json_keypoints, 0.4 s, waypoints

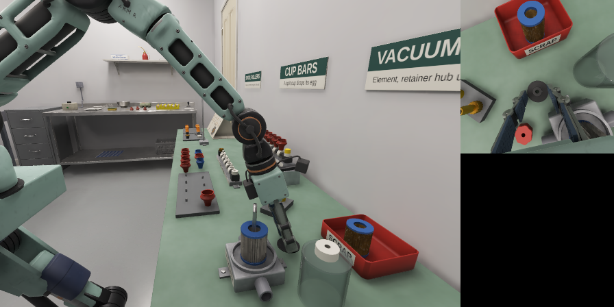R 676 -32 30, 35 -2 -94, -5 -100 1, 50. Camera 490 -461 366, 12 95 -29, 99 -12 0
{"arm": {"points": [634.8, -29.7, 142.4, 678.1, 2.8, 29.7, 674.7, -67.5, 30.1]}}

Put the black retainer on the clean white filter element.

{"arm": {"points": [634.8, -29.8, 142.5, 677.1, -17.3, 29.9, 675.6, -47.6, 30.1]}}
